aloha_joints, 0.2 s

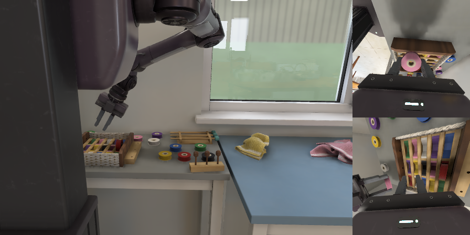R joints 82 23 -108 94 -41 2 -21, 450 65 121, 0 50 -87, -1 -87 -50, 24. L joints 87 65 -117 109 -41 13 41, 409 185 116, -1 -52 -86, 100 -2 0, 50. Torso joints 799. Camera -468 -228 411, 96 0 -27, 0 -100 1
[1.518, 1.133, -2.049, 1.903, -0.722, 0.227, 0.714, 0.46, 1.427, 0.407, -1.890, 1.638, -0.712, 0.028, -0.368, 0.22, 0.799]

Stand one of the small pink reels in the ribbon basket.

[1.433, 1.060, -2.004, 1.781, -0.596, 0.362, 0.713, 0.37, 1.364, 0.455, -1.853, 1.648, -0.586, 0.067, -0.426, 0.22, 0.799]
